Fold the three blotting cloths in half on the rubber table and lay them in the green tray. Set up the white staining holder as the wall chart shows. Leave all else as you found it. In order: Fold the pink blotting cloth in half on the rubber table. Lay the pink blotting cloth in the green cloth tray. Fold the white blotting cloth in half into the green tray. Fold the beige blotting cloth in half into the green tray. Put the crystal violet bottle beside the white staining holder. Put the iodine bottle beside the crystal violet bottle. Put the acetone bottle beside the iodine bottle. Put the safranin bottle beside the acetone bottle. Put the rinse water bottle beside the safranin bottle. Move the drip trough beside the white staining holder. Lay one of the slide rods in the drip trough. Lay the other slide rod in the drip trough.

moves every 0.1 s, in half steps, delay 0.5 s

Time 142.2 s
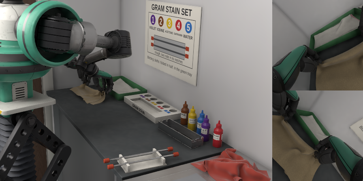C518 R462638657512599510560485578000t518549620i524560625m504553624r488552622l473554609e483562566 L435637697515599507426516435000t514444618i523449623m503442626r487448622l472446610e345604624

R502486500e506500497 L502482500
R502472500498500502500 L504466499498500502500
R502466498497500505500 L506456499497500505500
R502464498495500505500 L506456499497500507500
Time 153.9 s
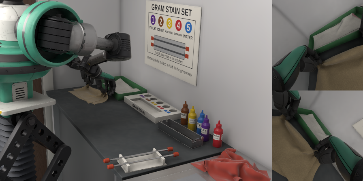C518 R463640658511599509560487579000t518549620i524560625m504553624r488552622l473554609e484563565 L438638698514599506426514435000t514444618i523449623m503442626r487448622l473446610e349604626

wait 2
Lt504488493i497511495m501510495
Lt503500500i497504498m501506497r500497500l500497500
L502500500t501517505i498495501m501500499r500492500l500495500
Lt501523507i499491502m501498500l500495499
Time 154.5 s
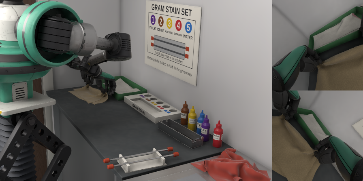C518 R463640658511599509560487579000t518549620i524560625m504553624r488552622l473554609e484563565 L438638698514599506426514435000t514444618i523449623m503442626r487448622l473446610e349604626

Lt502526508m501497500r500494500l500494500
Lt503518505m500498500l500495500
L500498500t501504501
hold
Lt500501499i500497500m500497500r500497500l500496500
Ll500497500
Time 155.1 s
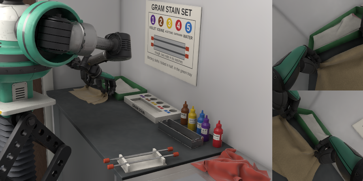C518 R463640658511599509560487579000t518549620i524560625m504553624r488552622l473554609e484563565 L438638698514599506426514435008t514464624i521441625m504440625r487440622l473441609e349604626

hold
L502500500
L502494502t500503500i500497500m500497500r500497500l500497500
L502484502
L502474502t500505500i500495500m500495500r500495500l500495500
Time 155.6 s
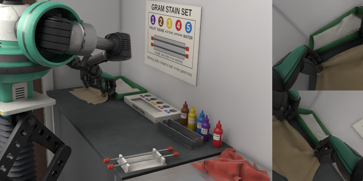C518 R463640658511599509560487579000t518549620i524560625m504553624r488552622l473554609e484563565 L438638698514599506426514435014t516468625i521439625m504439625r487439622l473436609e349604626

L504472501i500496500r500496500l500496500
L504474501499504504500t500504500i500495500m500496500r500495500l500495500
L502476502497508508500t500503500i500496500m500496500r500496500l500496500
L500478500498512512500t500504500i500496500m500496500r500496500l500496500
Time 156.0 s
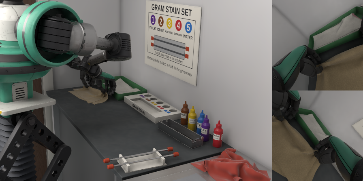C518 R463640658511599509560487579000t518549620i524560625m504553624r488552622l473554609e484563565 L438638698514599506426514435020t515471624i521436625m504436625r487436622l472434609e349604626

L500480500496514513500t500504500i500496500m500496500r500497500l500496500
L500484500496512511500
Li500499500l500499500
hold
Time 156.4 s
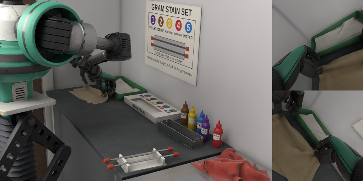C518 R463640658511599509560487579000t518549620i524560625m504553624r488552622l473554609e484563565 L439632699512599505424513436031t515476624i521430625m504430625r487429622l472427609e350602629

hold
L488504490500502502500t500499500i500501500r500503500l500504500
L477508479498506502500t500492499i500504499m500502499r500506500l500506500
L470512472498506502500t500498500i500502500m500502500r500503500l500501500
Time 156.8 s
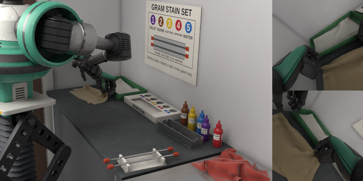C518 R463640658511599509560487579000t518549620i524560625m504553624r488552622l473554609e484563565 L439629699505600502419506442039t515480624i521426625m504426625r487426622l472423609e352599633

L472512474498506502500t500496500i500504500m500508500r500506500l500504500
L474514477498506502500t500498501i500504501m500504501r500505500l500505500
L477518481498506502500i500505500m500505500r500506500
L479520483498506502500t500496500i500505500m500505500l500505500
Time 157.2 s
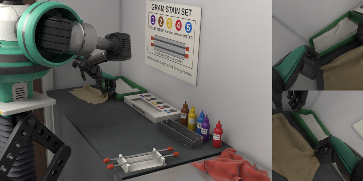C518 R463640658511599509560487579000t518549620i524560625m504553624r488552622l473554609e484563565 L437629697504600502418504443039t515480624i521426625m504426625r487427622l472425609e350599632

L480520485498504502500t500495500i500506500m500506500r500504500l500505500
L480518485498504502500t500495500i500505500m500505500
L481520483498504502500t500495500i500504500m500504500
L488516488t500494498i500504499m500502499
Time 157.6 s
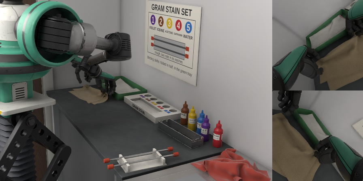C518 R463640658511599509560487579000t518549620i524560625m504553624r488552622l473554609e484563565 L431632692502600501415502447028t515475624i521431626m504431626r487434622l472431609e343600629

L495514493t501489497i500507498m500504499
L498512498t499500500i500501500m500501500
L500514498i500498501m500500501
L500510498t499505502
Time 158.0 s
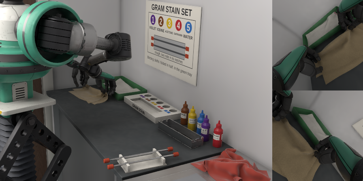C518 R463640658511599509560487579000t518549620i524560625m504553624r488552622l473554609e484563565 L427636689501600500414501450017t515469625i521438626m504438625r487439622l472436609e339600627

L500506498m500499500
hold
L500502500
L500502500
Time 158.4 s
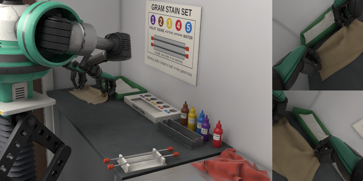C518 R463640658511599509560487579000t518549620i524560625m504553624r488552622l473554609e484563565 L426639688500600500413500450005t516462623i521443624m504441625r487439622l472437609e338600626

hold
hold
L497502496497498505500
L495500493495496507500
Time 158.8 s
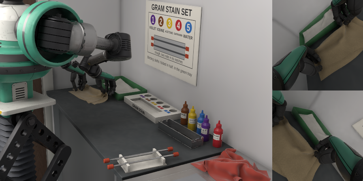C518 R463640658511599509560487579000t518549620i524560625m504553624r488552622l473554609e484563565 L426641687500600500413500450012t515467625i521440626m504440625r487439622l472437609e338601626

L493500491497494507500
L492502489498494502500
L492502489500494500500
L492502489500494500500i500501499
L492502489500494500500
L493500491500494502500
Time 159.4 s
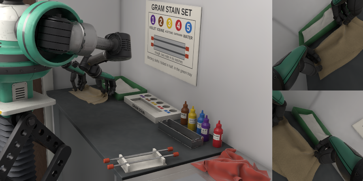C518 R463640658511599509560487579000t518549620i524560625m504553624r488552622l473554609e484563565 L425641686497600497415496448012t515467625i521439626m504440625r487439622l472437609e338601626

hold
L498500498500498500500
hold
Li500500501
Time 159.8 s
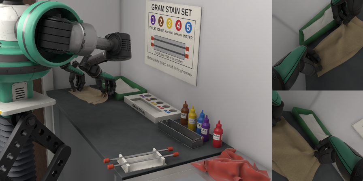C518 R463640658511599509560487579000t518549620i524560625m504553624r488552622l473554609e484563565 L424641684498600497417496444012t515467625i521440625m504440625r487439622l472437609e336601624

L500500498
L497500496500498500500
L495502493498496500500
L495502491498496500500
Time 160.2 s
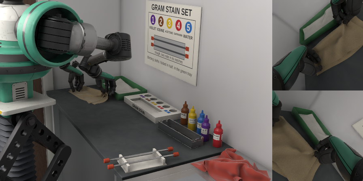C518 R463640658511599509560487579000t518549620i524560625m504553624r488552622l473554609e484563565 L423641684497600497418496443012t515467625i521440625m504439625r487439622l472437609e336601624

L494502489500496500500i500500499
L494502489500496500500
L492502489500494500500
L493500491
L495498491500496502500
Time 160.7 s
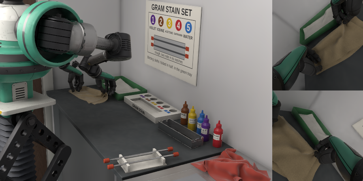C518 R463640658511599509560487579000t518549620i524560625m504553624r488552622l473554609e484563565 L423641683497600497419496442012t515467625i521440626m504439625r487439622l472437609e335602623

L495488495500496500500
L500476500t500503499i500497500m500497500r500497500l500498500
L512470510502500498500t500504500i500496501m500496500r500496500l500496500
L523472521504502497500t500502500i500498501m500498500r500498500l500498500
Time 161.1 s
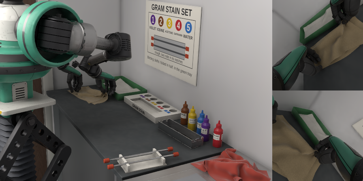C518 R463640658511599509560487579000t518549620i524560625m504553624r488552622l473554609e484563565 L421641681498600497421497439012t515467625i521440625m504439625r487439622l472437609e333602621

L528474526504502497500t500506500i500495500m500495500r500495500l500494500
L528476528501502496500t500503500i500498500m500498500r500498500l500498500
L528484526502502498500t500506500i500494500m500494500r500494500l500494500
L526492525t501502500i500498500m500498500r500498500l500499500
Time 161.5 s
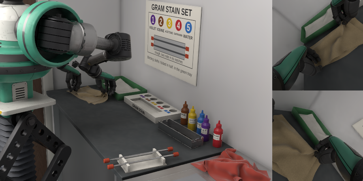C518 R463640658511599509560487579000t518549620i524560625m504553624r488552622l473554609e484563565 L421638680498600497422497437015t515468624i521438625m504438625r487437622l472436609e333602621

L526496523500502500500t501506500i500494500m500494500r500494500l500494500
L527498522t500502500i500498500m500498500r500498500l500498500
L528498524t500506500i500494500m500494500r500494500l500494500
L524498523502502500500
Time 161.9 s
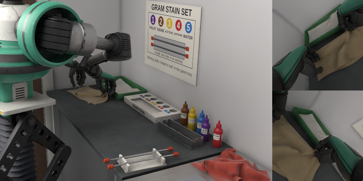C518 R464640658511599509560487579000t518549620i524560625m504553624r488552622l473554609e484563565 L427633686500600499421499438024t514473624i521434626m504434625r487433622l472431609e339601626

L514498514
hold
hold
L500498498
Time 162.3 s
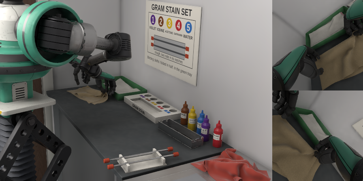C518 R463640658511599509560487579000t518549620i524560625m504553624r488552622l473554609e484563565 L432632690500600499421499439034t515477624i521429626m504429625r487428622l472426609e346600630

hold
hold
L505506503498502502500t500497500i500502500m500501500r500502499l500502500
L507512507497502505500t500492499i500504499m500502499r500505499l500505500
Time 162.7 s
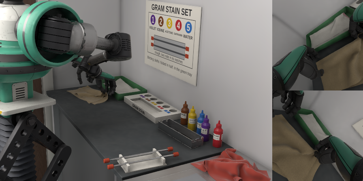C518 R463640658511599509560487579000t518549620i524560625m504553624r488552622l473554609e484563565 L435632693500600499420500440042t515481624i521425626m504425625r487424622l472422609e348600631

L512514510497502505500t500496500i500504500m500505500r500504500l500504500
L510512511497502505500t500493499i500504500m500502500r500505500l501505500
L510512511497504505500t500500501i500501500r500501500l501502500
L509514509497504505500t500501500i500501500m500501500r500502500l500502500
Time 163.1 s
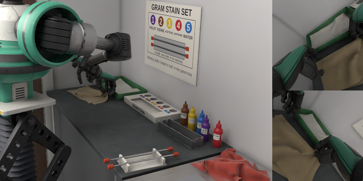C518 R463640658511599509560487579000t518549620i524560625m504553624r488552622l473554609e484563565 L435632693500600499420500440042t515481624i521425626m504425625r487424622l472422609e348600631

L507514507t501490497i500507498m500504499
L502516502t500499500i500502500m500502500
L500518502t500498500
L500518500t500493499i500503500m500502500
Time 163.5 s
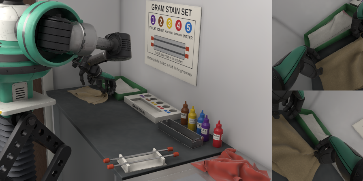C518 R463640658511599509560487579000t518549620i524560625m504553624r488552622l473554609e484563565 L437635695496600496419495441031t515474624i521430625m504428625r487430621l472428609e352599632

L500512500t500501500i499500500m500500501
L500506500t500505501i500499500m500501500
L500504500
L500504500m500501500
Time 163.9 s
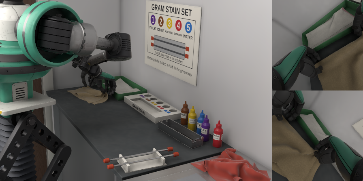C518 R463640658511599509560487579000t518549620i524560625m504553624r488552622l473554609e484563565 L438639696495600495418493443025t515472624i521432625m504430625r487431622l472429609e355599633

L500504500
Li500499501
Li500498501
hold
